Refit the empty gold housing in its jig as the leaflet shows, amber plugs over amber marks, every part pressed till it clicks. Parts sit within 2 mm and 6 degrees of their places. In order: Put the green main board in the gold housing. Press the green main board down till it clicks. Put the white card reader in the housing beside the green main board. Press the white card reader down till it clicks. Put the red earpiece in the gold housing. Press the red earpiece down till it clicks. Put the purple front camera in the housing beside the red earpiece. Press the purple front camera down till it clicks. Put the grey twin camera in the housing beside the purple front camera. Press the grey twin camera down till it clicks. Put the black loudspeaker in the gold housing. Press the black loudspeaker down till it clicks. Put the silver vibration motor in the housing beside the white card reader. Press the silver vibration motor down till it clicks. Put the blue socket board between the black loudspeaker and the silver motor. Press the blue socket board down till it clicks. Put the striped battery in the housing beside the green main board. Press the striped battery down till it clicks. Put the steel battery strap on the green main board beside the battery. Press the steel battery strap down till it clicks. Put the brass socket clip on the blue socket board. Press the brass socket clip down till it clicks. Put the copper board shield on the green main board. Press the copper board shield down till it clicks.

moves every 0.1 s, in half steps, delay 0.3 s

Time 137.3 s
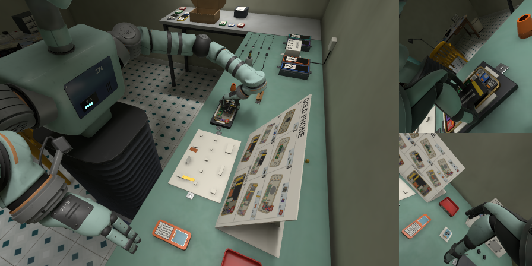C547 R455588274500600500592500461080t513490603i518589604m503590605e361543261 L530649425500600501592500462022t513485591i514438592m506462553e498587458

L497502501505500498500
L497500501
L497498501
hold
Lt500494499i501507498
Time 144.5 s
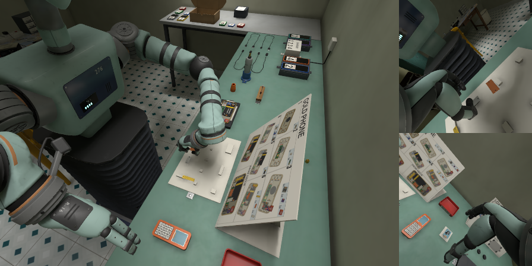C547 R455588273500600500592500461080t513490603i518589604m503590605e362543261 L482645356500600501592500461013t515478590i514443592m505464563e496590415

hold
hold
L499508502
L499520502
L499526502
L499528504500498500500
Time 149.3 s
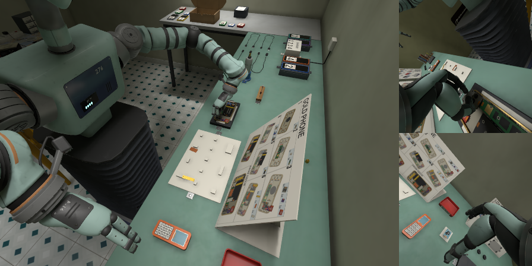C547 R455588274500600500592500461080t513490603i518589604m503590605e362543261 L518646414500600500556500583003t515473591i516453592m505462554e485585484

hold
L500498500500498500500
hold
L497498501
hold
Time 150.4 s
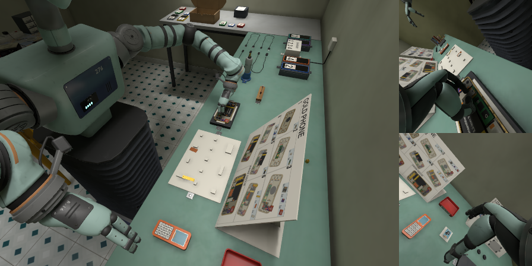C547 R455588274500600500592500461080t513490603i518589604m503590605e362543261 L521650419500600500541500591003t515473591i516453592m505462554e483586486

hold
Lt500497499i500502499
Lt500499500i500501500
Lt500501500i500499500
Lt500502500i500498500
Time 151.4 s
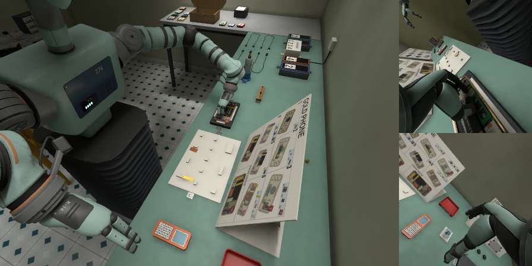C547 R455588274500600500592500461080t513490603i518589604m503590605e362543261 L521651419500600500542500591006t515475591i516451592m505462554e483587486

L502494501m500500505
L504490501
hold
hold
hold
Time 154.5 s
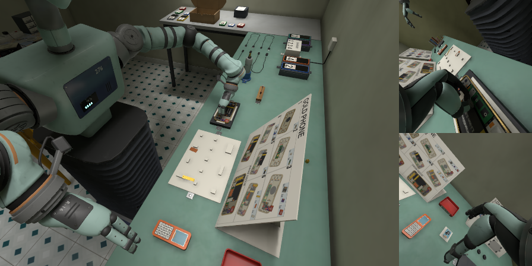C547 R455588274500600500592500461080t513490603i518589604m503590605e362543261 L522651418500600500542500591000t515467590i516458591m506463558e483587486

L497502501500502500500
hold
hold
L497506501
L497512501
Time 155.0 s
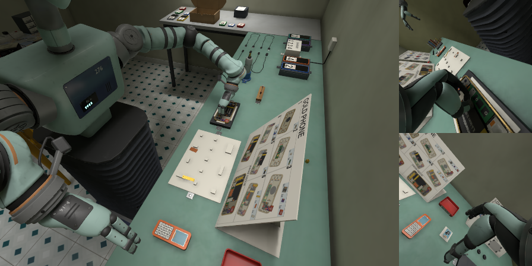C547 R455588273500600500592500461080t513490603i518589604m503590605e362543261 L522651418500600500546500589000t515467590i516458591m506463557e484587485

L499516502
L499520502
hold
hold
L499510504
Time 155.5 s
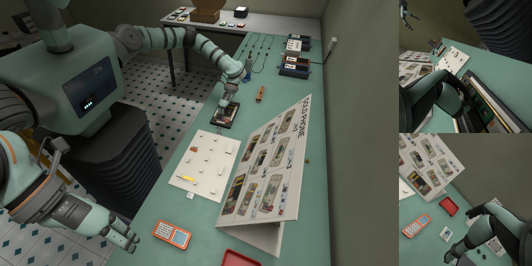C547 R454588273500600500592500461080t513490603i518589604m503590605e362543261 L521652418500600500545500589000t514467589i516459590m506463557e484588485

L499502504
L499494502
L499488502
hold
hold
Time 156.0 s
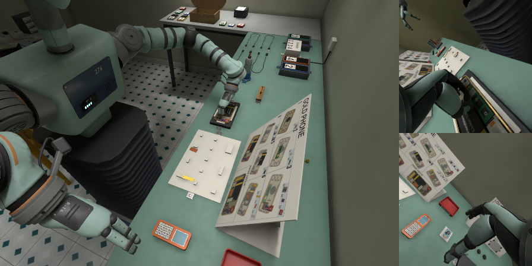C547 R455588273500600500592500461080t513490603i518589604m503590605e362543261 L522651418500600500546500589000t515467590i516458591m506463557e484587485

hold
L497496501
L498496499
L495492492t500501500i500498500m500500501
L488488480t500507501i499491500m500501503
L475478449500496500500t500510501i498486500
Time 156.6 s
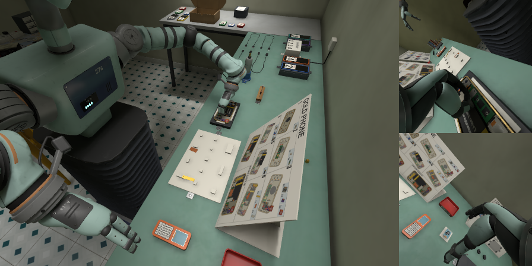C547 R455588274500600500592500461080t513490603i518589604m503590605e362543261 L522650418500600500546500589000t515467590i516458591m506463557e484587485

L459472418500494500500t500510501i498488500m500501503
L451476400500494500500t500506500m500500502
L449484392498494499500t500503499m500499502e529508453
L450490391498494499500t500501499i500499500
L448494392500492500500
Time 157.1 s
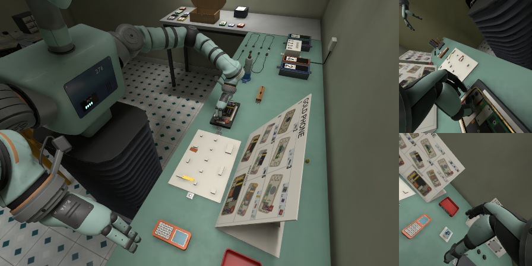C547 R455588274500600500592500461080t513490603i518589604m503590605e362543261 L515646404500600501543500590009t514477591i514445591m506464561e487587480

L446498391500492500500
L448498392498494499500
L448496392498494499500
L448496392498494499500
L451498395498494499500
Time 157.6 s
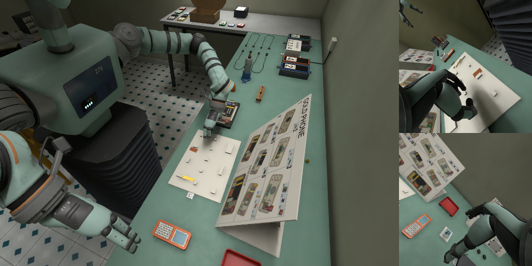C547 R455588274500600500592500461080t513490603i518589604m503590605e362543261 L501645374500600501537499593012t514478590i514443591m506463562e495591462

L454498403498492499500
L460498416498492499500
L467500431498494499500
L476502450498494499500
L483504468
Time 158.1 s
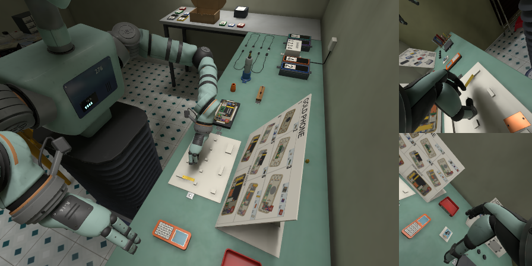C547 R455588273500600500592500461080t513490603i518589604m503590605e362543261 L488644345500600501531499595012t514478590i514443591m506463562e498594437

L491502484
L496500494500498500500
hold
hold
hold
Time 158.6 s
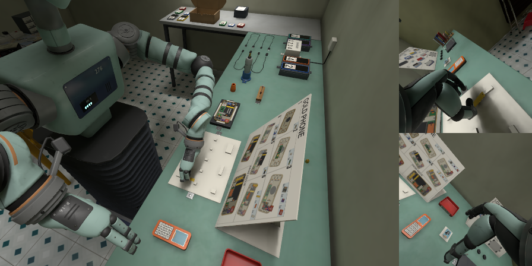C547 R455588273500600500592500461080t513490603i518589604m503590605e362543261 L483646334500600500528500596012t514478590i514443591m506463562e497596428

hold
hold
L500498504
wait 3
L499508504498500510500
L500518504497498518500
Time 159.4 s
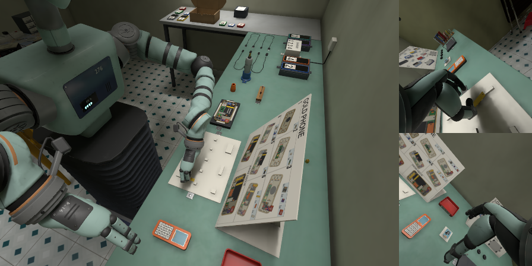C547 R455588273500600500592500461080t513490603i518589604m503590605e362543261 L483646334500600500527500596012t514478590i514443591m506463562e497596428

L503524503497498520500
L503526503497498520500
L500524504497498514500
L499518504499500504500
L499510502
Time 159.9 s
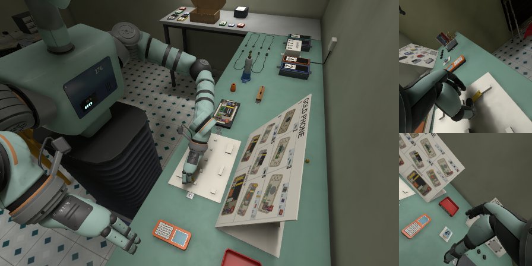C547 R455588273500600500592500461080t513490603i518589604m503590605e362543261 L483651334485599498526506596012t514478590i514443591m506463562e495602430

L497504501
hold
L499498502
hold
hold
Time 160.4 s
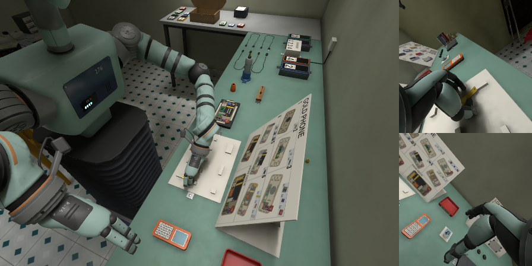C547 R455588273500600500592500461080t513490603i518589604m503590605e362543261 L483655334483599498526506596012t514478590i514443591m506463562e494604430

Lt500497500i500503500
Lt500495500i500505500
hold
L499498504i500505500
Li500505500
Lt500499500i500505500
Lt500498500i501505500
Lt500497500i501505500
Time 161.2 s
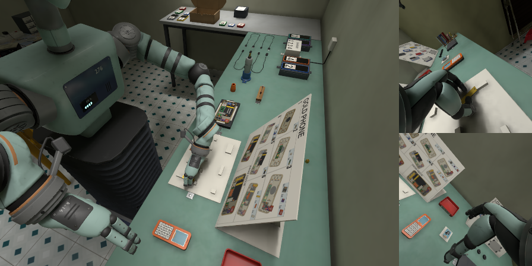C547 R455588273500600500592500461080t513490603i518589604m503590605e362543261 L483655335483599498526506596005t514473590i515449592m506463562e494604430

Lt500500499i500502499
Lt501498498i501504497m500500498
Lm500500497
Lt501495499i501505498
Lt500495499m500500497
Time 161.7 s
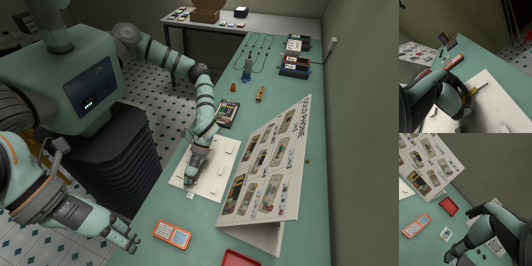C547 R455588273500600500592500461080t513490603i518589604m503590605e362543261 L483655335483599498526506596002t514473591i515453592m506463562e494604430

Lm500500497
hold
L499496502m500500497
L499490502
L497482501
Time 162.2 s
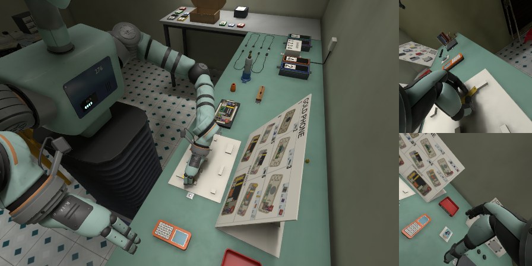C547 R455588273500600500592500461080t513490603i518589604m503590605e362543261 L483655335483599498526506596002t515473590i516453592m506463557e494604430

L497464501501500492500
L497452503503500482500
L499460513502500477500
L506474524502500479500
L525484557502502488500
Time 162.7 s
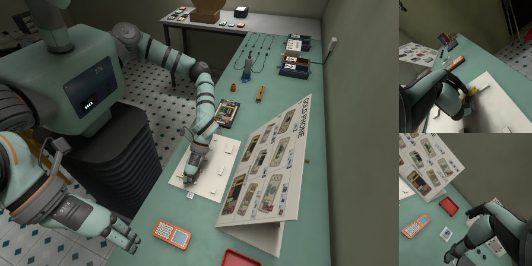C547 R455588273500600500592500461080t513490603i518589604m503590605e362543261 L483650334488599499526505597002t515473591i516453593m506463555e496599430

L540494591501504496500
L550498609500504500500
L555498618499504502500
L555498618500504500500
L555498618502504501500
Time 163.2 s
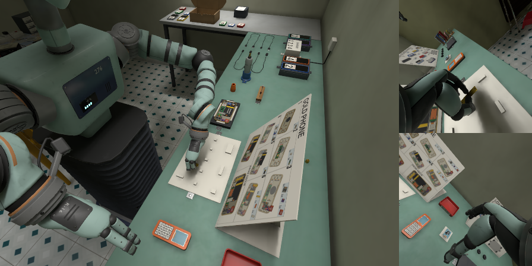C547 R455588273500600500592500461080t513490603i518589604m503590605e362543261 L490645349501600500528500596002t515473591i516453593m506463555e498593447

L554498620502504501500
L555498618502504501500
L555498618500504500500
L557500619500504500500
L557498619502504501500
